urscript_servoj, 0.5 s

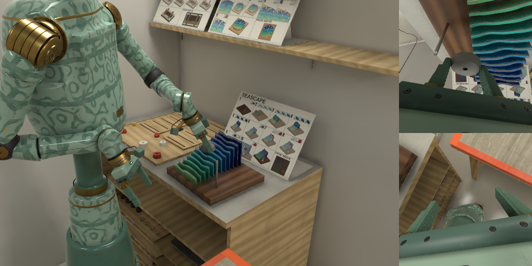R joints -30 7 -25 121 0 -76 50, 249 -142 1034, 49 -1 -87, -1 -100 1, 110. L joints 28 26 -61 100 43 -105 -67, 424 157 1070, 42 17 -89, -37 93 0, 55. Torso joints 640. Base. Camera 578 -1115 1707, -13 90 -41, 99 15 1
servoj([-0.5271, 0.1168, -0.4420, 2.1140, 0.0041, -1.3281, 0.8719]) # right
rq_move(0) # right
servoj([0.4813, 0.4584, -1.0563, 1.7529, 0.7487, -1.8402, -1.1612]) # left
rq_move(128) # left
set_torso([0.640])
set_base([0.000, 0.000, 0.0000])

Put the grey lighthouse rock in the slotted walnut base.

servoj([-0.5277, 0.1162, -0.4431, 2.1141, 0.0021, -1.3281, 0.8723]) # right
servoj([0.6057, 0.3123, -1.1018, 1.5399, 0.7441, -1.7348, -1.3061]) # left
rq_move(151) # left
set_base([0.000, 0.000, 0.0001])
